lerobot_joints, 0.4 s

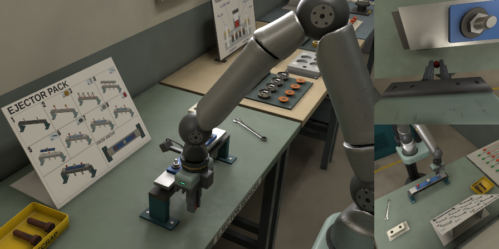R joints 14 24 30 125 -21 36 31, 436 87 56, 0 0 -100, 0 -100 0, 14. Torso joints 516. Camera 10 841 795, 44 -74 -50, -86 -52 1
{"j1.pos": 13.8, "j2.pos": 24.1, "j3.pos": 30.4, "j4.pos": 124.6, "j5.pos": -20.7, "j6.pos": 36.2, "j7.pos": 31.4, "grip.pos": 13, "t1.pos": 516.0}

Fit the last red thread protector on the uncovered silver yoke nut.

{"j1.pos": 20.9, "j2.pos": 19.7, "j3.pos": 35.4, "j4.pos": 115.3, "j5.pos": -15.0, "j6.pos": 49.7, "j7.pos": 22.8, "grip.pos": 0, "t1.pos": 516.3}
